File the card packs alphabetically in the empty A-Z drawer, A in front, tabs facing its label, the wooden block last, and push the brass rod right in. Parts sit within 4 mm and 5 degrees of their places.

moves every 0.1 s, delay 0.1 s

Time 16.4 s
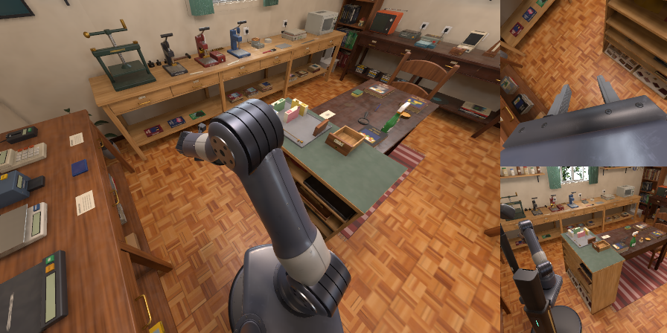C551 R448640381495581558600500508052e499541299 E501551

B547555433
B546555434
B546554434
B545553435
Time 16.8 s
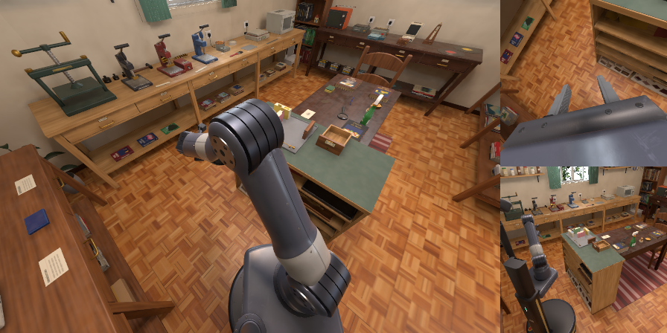C551 R449640381495581558600500508052e500541299 E501551

B543551437
B542550439
B541549441
B539547443
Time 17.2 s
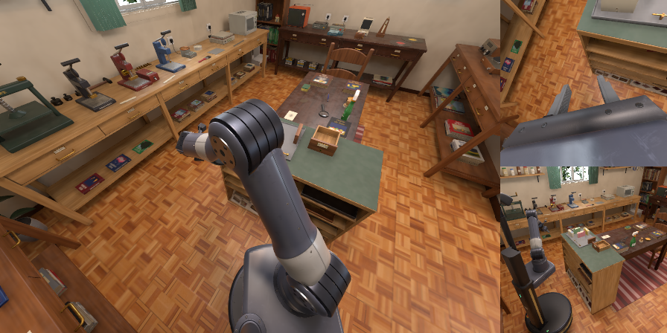C551 R448640381495581558600500508052e500541299 E501551

B537545445
B535543448
B534542450
B532539453
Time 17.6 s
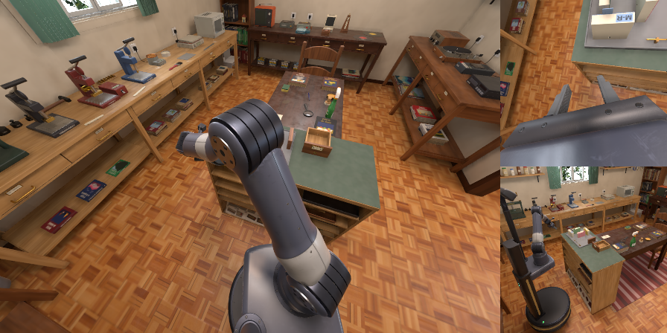C551 R448640381495581558600500508052e500541299 E501551

B530537456
B528535458
B526532461
B524530464
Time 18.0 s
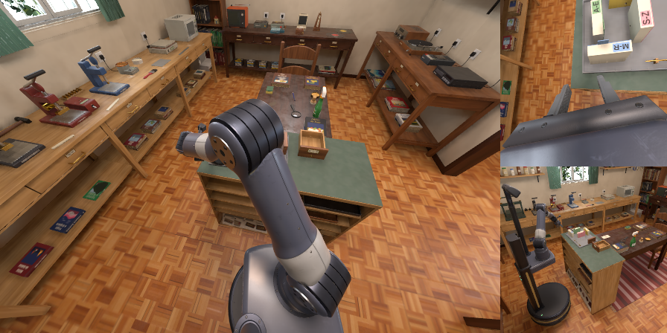C551 R449640381495581558600500508052e500541299 E501551

B521527468
B519524471
B517522474
B515519478
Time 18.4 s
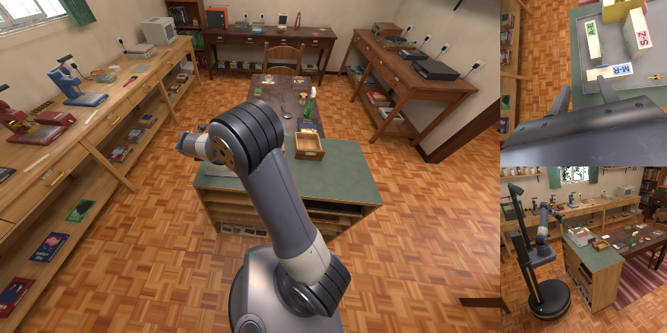C551 R448640381495581558600500508052e500541298 E501551

B512515482
B510512485
B507510488
B505507492
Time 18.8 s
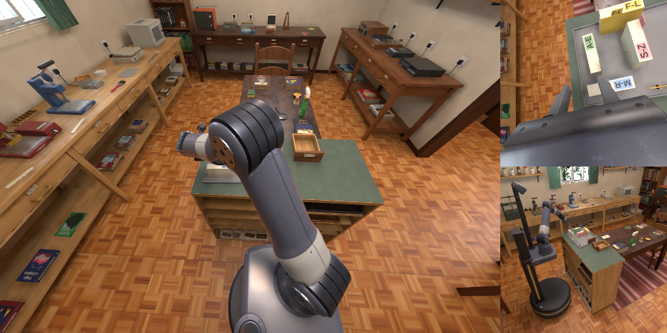C551 R448640381495581558600500508052e499541298 E501551

hold
hold
hold
hold
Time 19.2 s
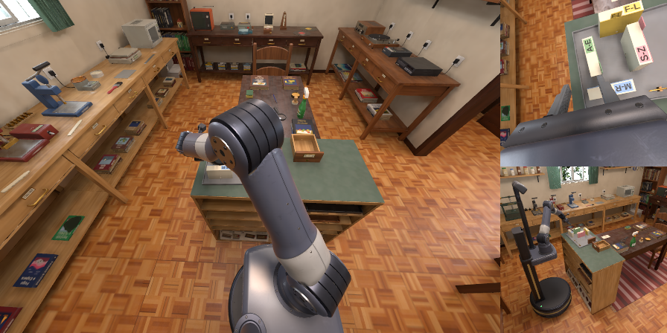C551 R448640381495581558600500508052e499541299 E501551

hold
R504504505
R507510512501500500500
R511517520502501500500
R513522526503501500500
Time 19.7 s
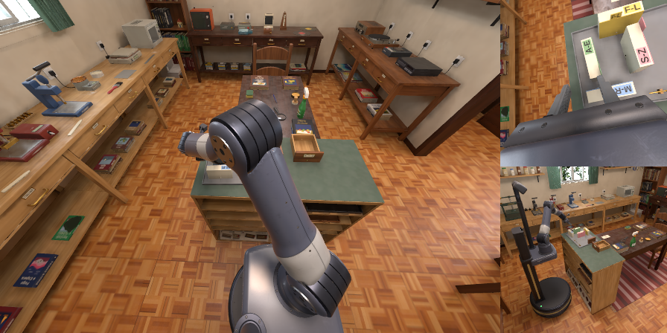C551 R450643385496581559600500508052e499544303 E501551

R513524528503501500500
R511525527502501500500
R506525524
R502525521501500500500
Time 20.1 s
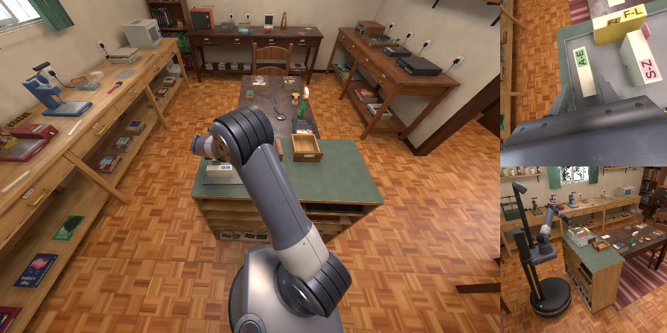C551 R455655397497579561600499506052e496553312 E501551

R500522518
R500517514
R500511509
R500505504
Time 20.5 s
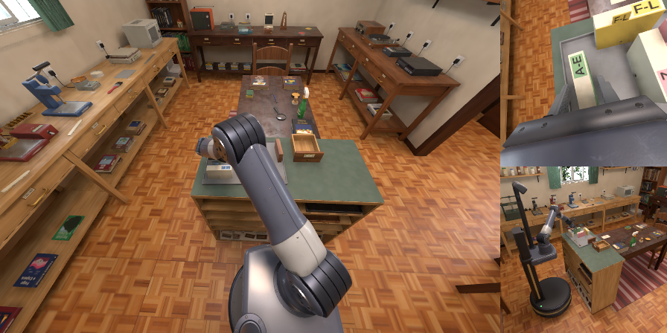C551 R455664405497579562600499506052e494561318 E501551

R501501501
hold
R501499499500500500473
hold
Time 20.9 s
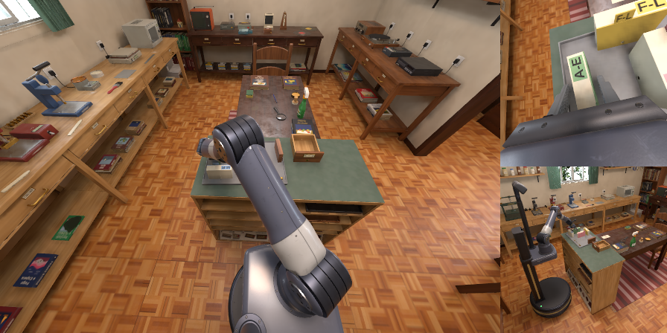C551 R455665405497579562600499506052e494561319 E501551

hold
hold
hold
hold
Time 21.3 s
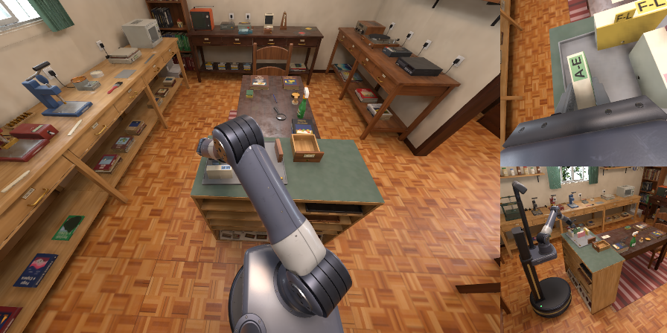C551 R455665405497579561600499506033e494561318 E501551

hold
R501498499500500500490
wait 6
R500498499
hold
hold
hold
R501491498
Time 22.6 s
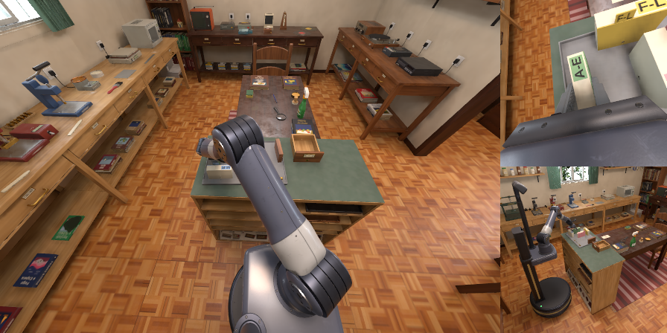C551 R454665405497579561600499506033e494562318 E501551

R501482498
R505465499500502500500
R511451499500505500500
R520445498500508499500
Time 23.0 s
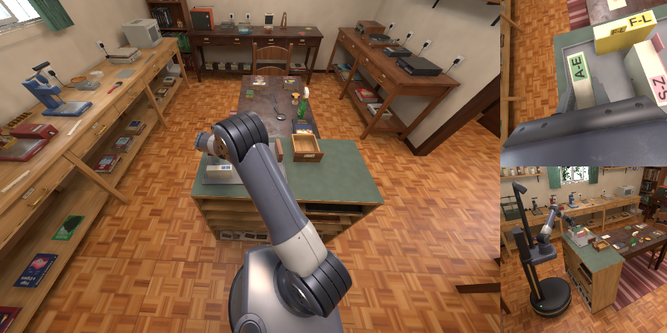C551 R456651405499579561600499503033e498554314 E501551

R528448497500511498500
R539459497499516498500
R549472496499520498500
R556483496499521497500
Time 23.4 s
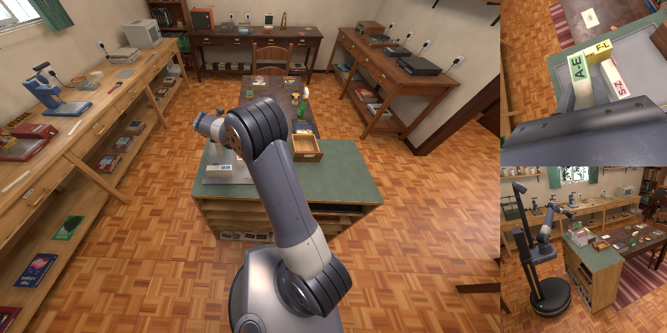C551 R472633404515579559598496480033e505544308 E501551

R558491495498522497500
R559496494498523497500
R559499494498523497500
R559499494497523498500
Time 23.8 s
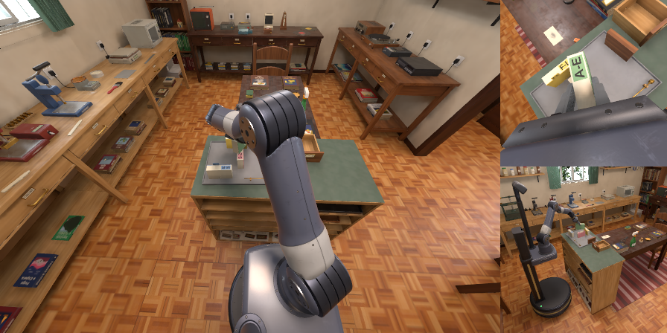C551 R497631402537580547586491449033e512542309 E501551

R559499494497523498500
R558499493498522498500
R558500493498522498500
R558500493497522499500
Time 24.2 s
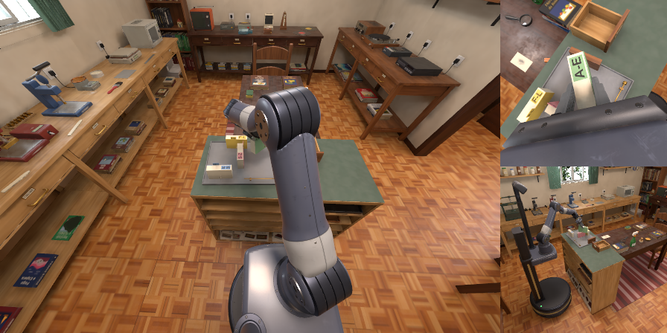C551 R522631400552580529564486424033e519542313 E501551

R557500493497522499500
R556499492497521499500
R556499492497521499500
R555500492497521500500
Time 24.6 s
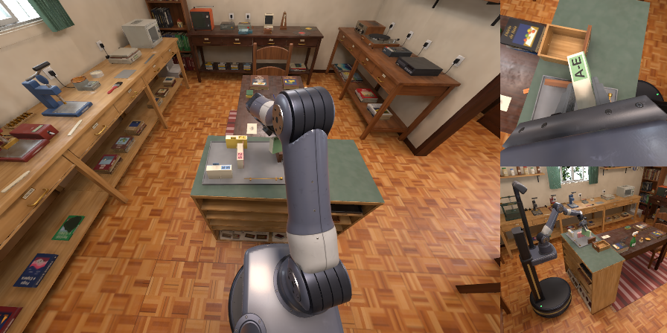C551 R547631397558581506535482408033e528545318 E501551

R553500493497521500500
R547501493497520500500
R538503494498517500500
R524504495499511500500
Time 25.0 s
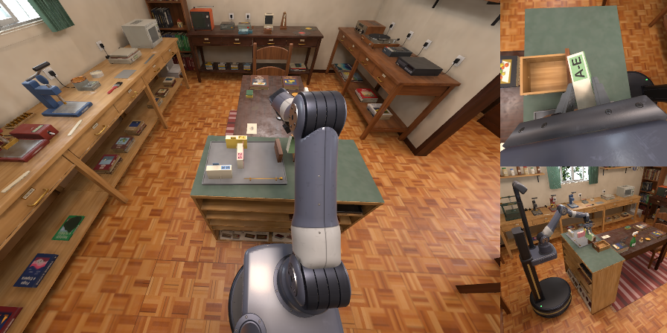C551 R567632394557581485507478403033e537550325 E501551

R513503497499507500500
R505501498
R501500499500501500500
hold
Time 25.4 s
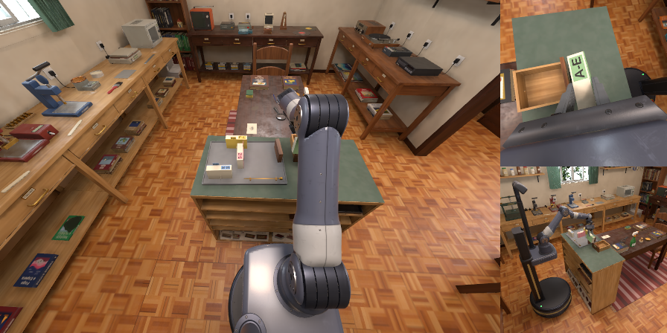C551 R571634393556581481501477403033e539552326 E501551

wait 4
R500500499
hold
hold
hold
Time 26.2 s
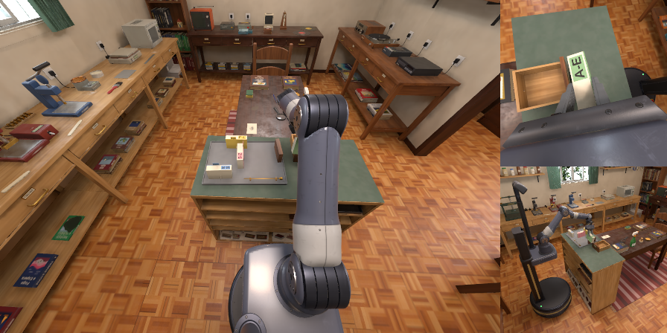C551 R570634393556581481501477403033e539552326 E501551

B504498500
B514491500
B527483500
B537477500
B540476500
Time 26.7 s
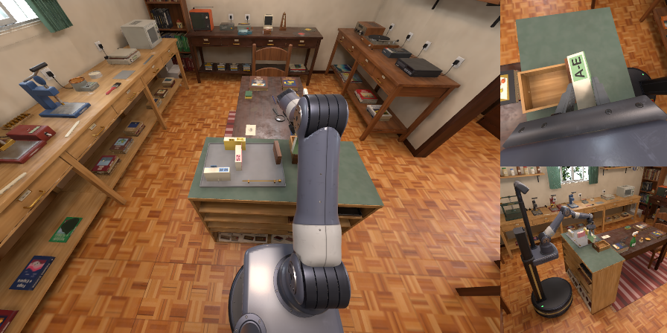C551 R571634394556581481501477403033e540552329 E501551

B536478500
B526484500
B513492500
hold
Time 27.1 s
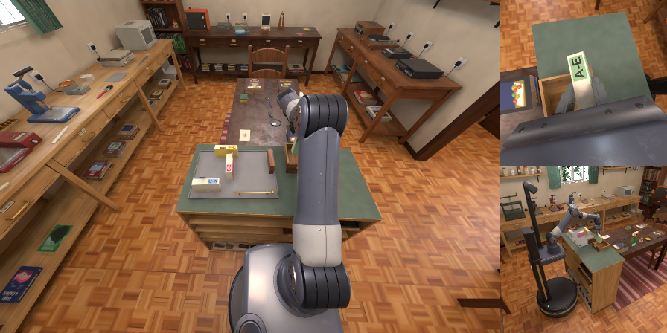C551 R570634393555581481501477403033e538552326 E501551

hold
hold
hold
hold
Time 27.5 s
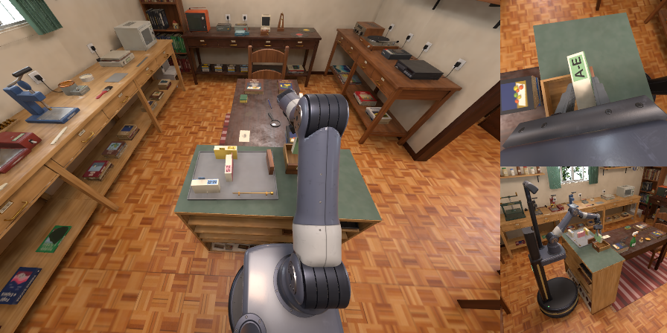C551 R570634393556581481501477403033e539552327 E501551

hold
R500503498
R500508498
R500513498
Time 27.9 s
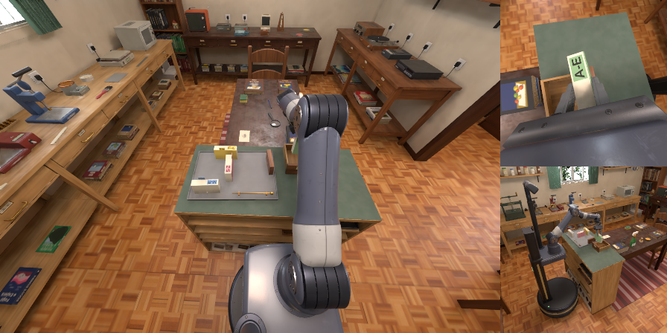C551 R570635393556581481501477403033e539552327 E501551

R500516498
R500520498
R500522498
R500520498
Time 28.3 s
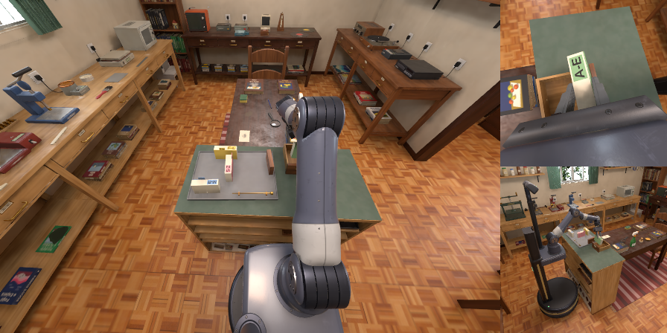C551 R570644393556581481501477403033e538555330 E501551

R500517499
R500514499
R500511499
R501508499
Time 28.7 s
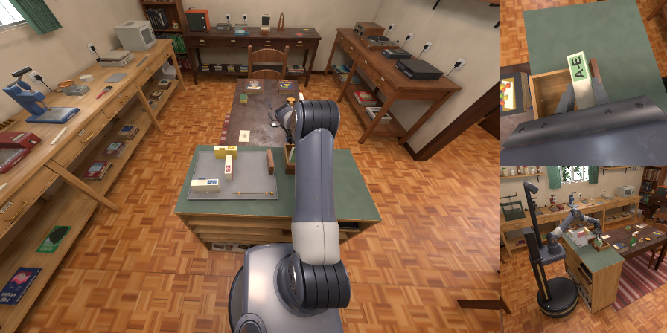C551 R570651393556581481501477403033e538558332 E501551

R503506499
R501505499500499498500
R499507499500499496500
R497511499500500495500
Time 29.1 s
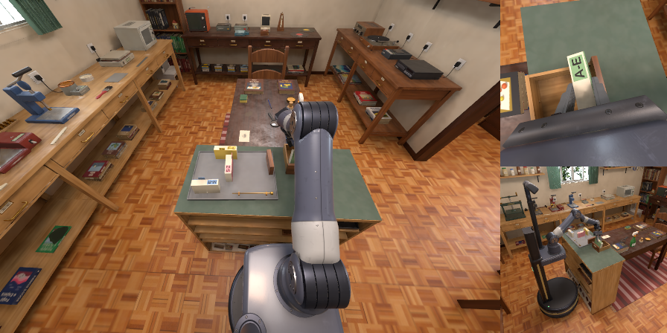C551 R570655393557580482501477403033e538560333 E501551

R497514499500500496500
R498514499500500497500
R499513498
R500510498
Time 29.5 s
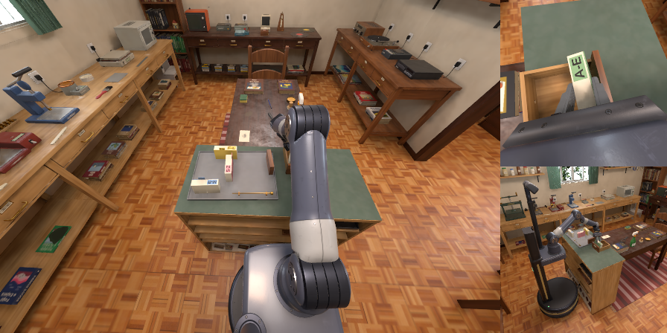C551 R570661392562577481499477403033e536565336 E501551

R500506497
R500503497
hold
R500500498
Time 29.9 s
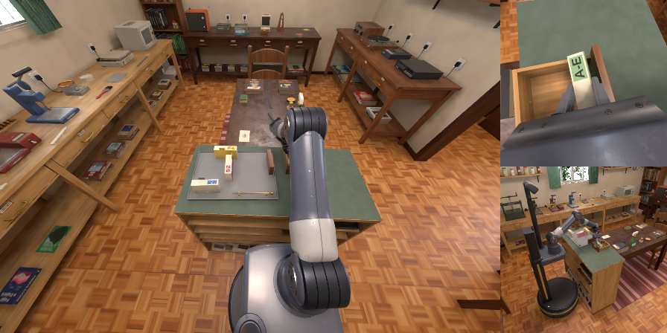C551 R569664392562576481500477403033e536565336 E501551

hold
hold
R501500498500501500510
R501500498500501500504
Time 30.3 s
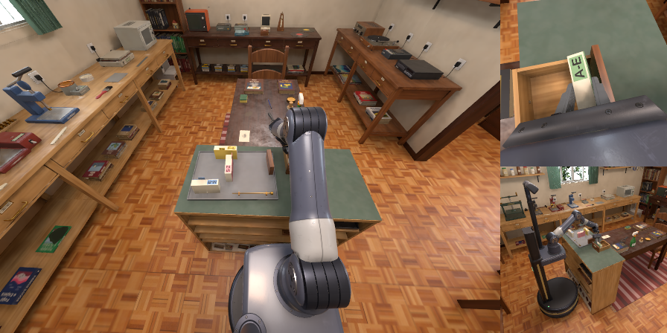C551 R569664392562576482499477403035e536566336 E501551

R501499499
R500495499
R500490499
R500482496500499500500
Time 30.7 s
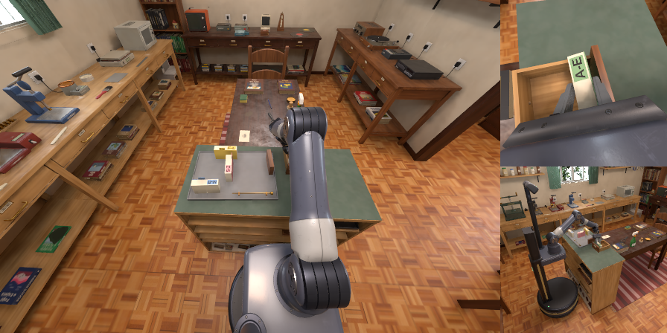C551 R569663392562576481499477403037e536565336 E501551

R499474493
R495466495501500502500
R489463498501501506515
R473471503501502513500
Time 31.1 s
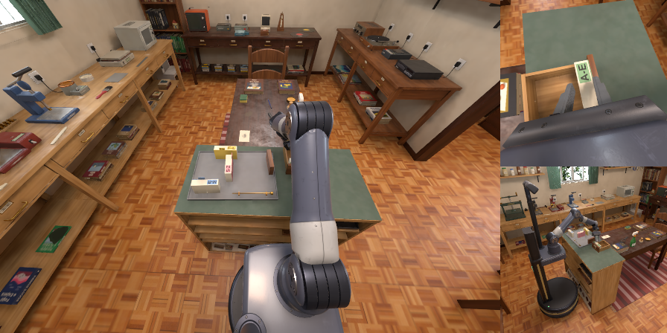C551 R568651390560578482500478403037e536555329 E501551

R458485508502502519500
R451494511503503521500
R449499511504503522500
R447501511504503523500
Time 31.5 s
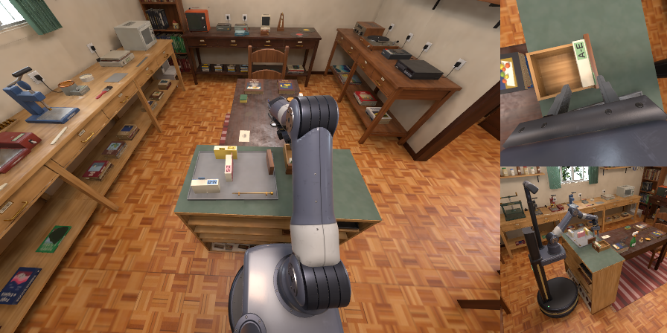C551 R549645394536592483502481402052e534553327 E501551

R447501511504503524500
R447501511503503524500
R447500512503503523500
R447500512504503523500
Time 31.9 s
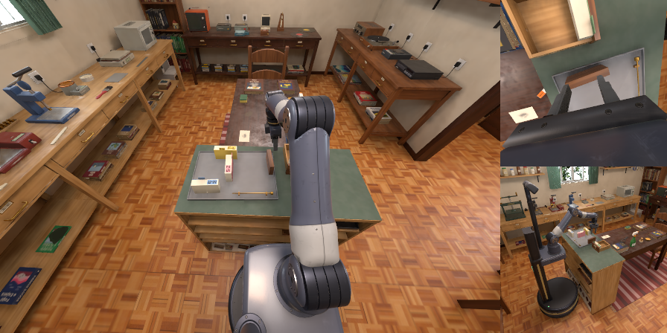C551 R526645399502599487503487401052e532555328 E501551

R446500512504503523500
R447500511504503523500
R447500512504503523500
R447502512503503522500
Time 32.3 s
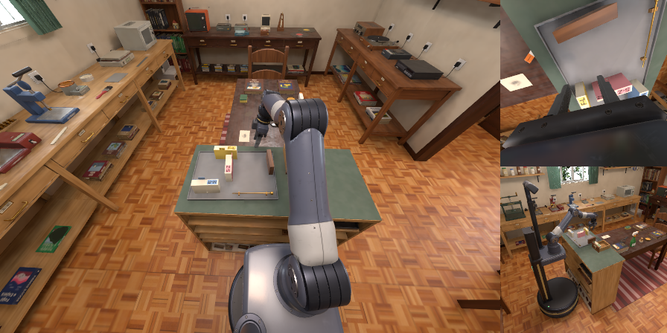C551 R502645405469595493502494400052e530558331 E501551

R447505511503503521500
R453511509503502519500
R463514506503502515500
R475514503502502510500
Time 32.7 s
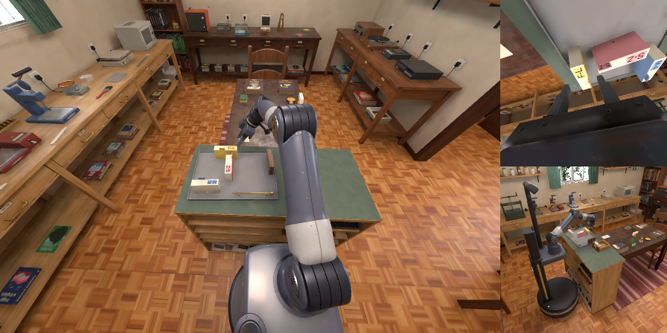C551 R481649409443582498500498400052e526564335 E501551

R487511501501501506500
R496506500
hold
hold
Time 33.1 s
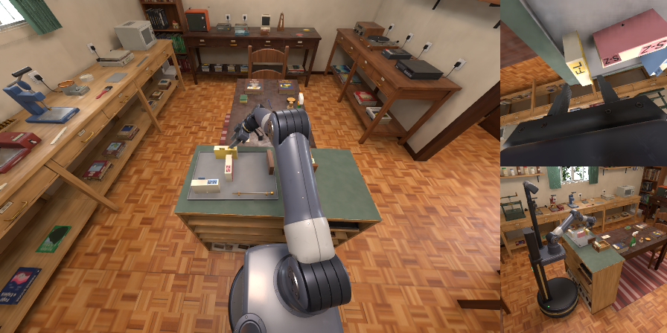C551 R475653410437578500499499400052e525567336 E501551

R496505500
R491512502
R486518501
R483522500501500500500
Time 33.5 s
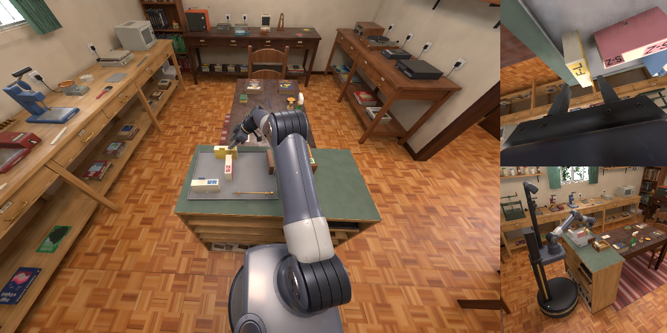C551 R472657411437578500498499400052e523571338 E501551

R483520499
R486516500
R491510500
R496505499
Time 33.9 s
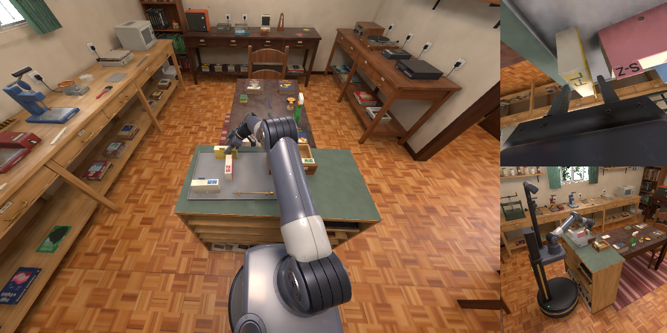C551 R465665411437578501499500400052e519576339 E501551

hold
R501500499
hold
R501499499500500500473
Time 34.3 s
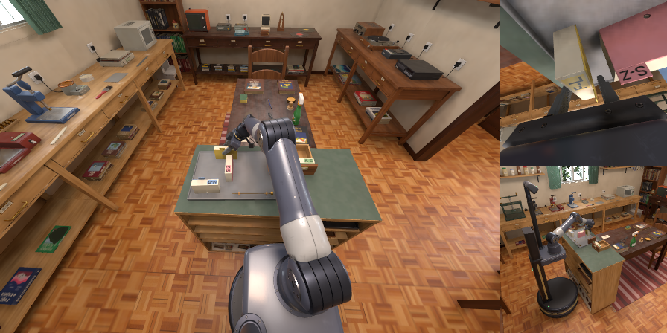C551 R465666411437578501498500400052e519577339 E501551

hold
hold
hold
hold
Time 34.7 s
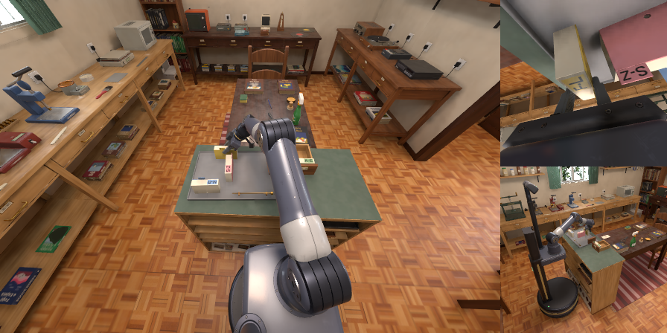C551 R465666411437578501498500400033e519577339 E501551

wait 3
R501492499
R502483499
R506465498
R512451497499500501500
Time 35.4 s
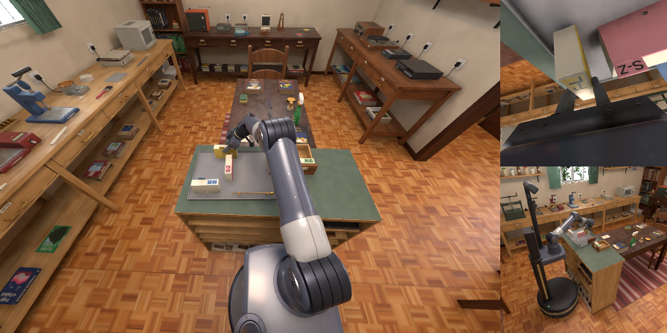C551 R465661411437578501499500400033e520572337 E501551

R524447497498500501500
R536453496497500501500
R548467495497499501500
R557482493497499501500
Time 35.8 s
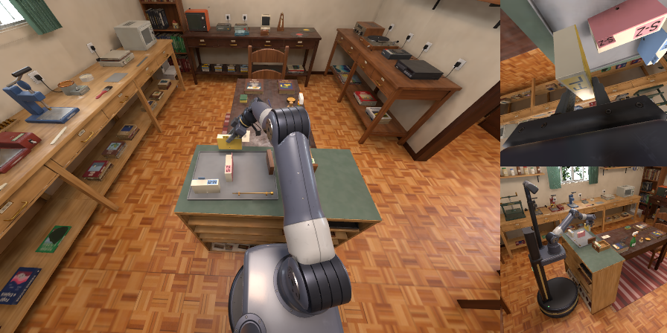C551 R477640410436577499498497400033e529561333 E501551

R561492493496500502500
R561496493496500502500
R562498494496499501500
R561499493496499501500
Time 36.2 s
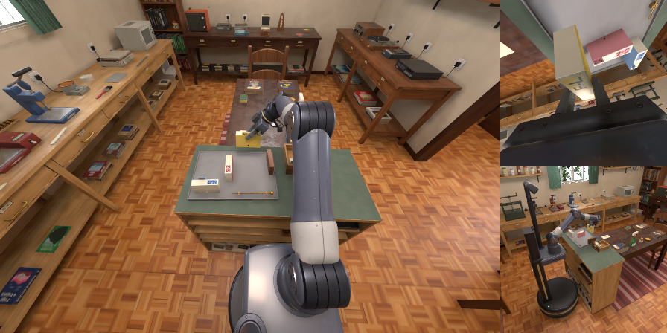C551 R503637407435575494499491400033e542559332 E501551

R561499493496500502500
R561499493496500501500
R561499494496499501500
R562499494497500501500
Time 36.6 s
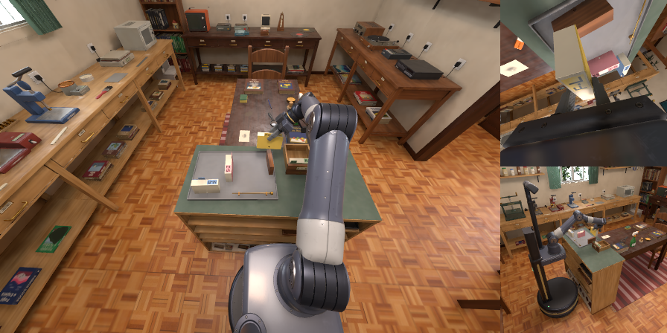C551 R530637405433574489500485401033e556563333 E501551

R560500493497500501500
R558500493496500501500
R552502494496500501500
R544503495497499501500
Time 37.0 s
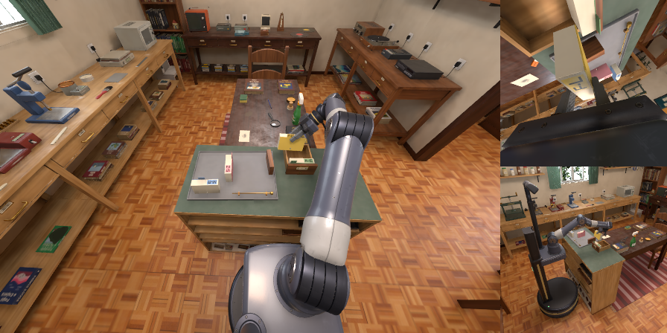C551 R556637402432572485500480402033e569572335 E501551

R529504496498499501500
R514505498
R505503499
hold
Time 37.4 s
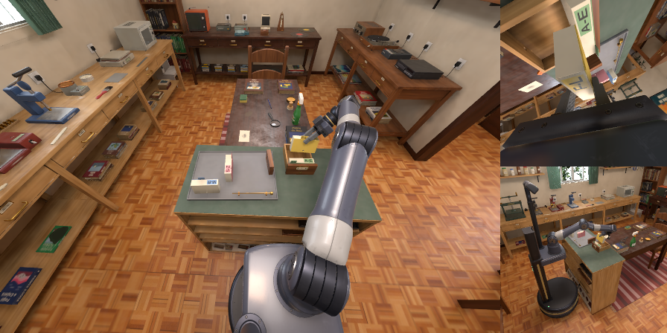C551 R567639401431570483501477403033e574579336 E501551

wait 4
R499498499
hold
hold
hold
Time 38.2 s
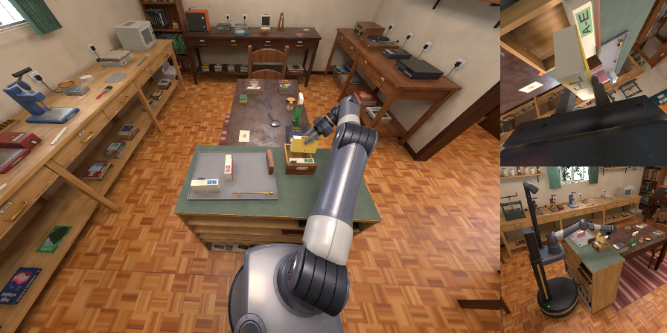C551 R567639401431570483501477403033e573578336 E501551

R499503498
R499508498500500501500
R499514498
R500518499
R500519499
